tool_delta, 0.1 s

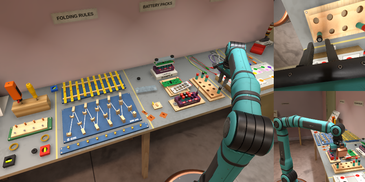R 509 695 836, 0 100 0, -33 0 94, 29. Camera 809, -1 67 74, 100 2 0

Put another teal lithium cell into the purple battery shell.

R498500511500499499500
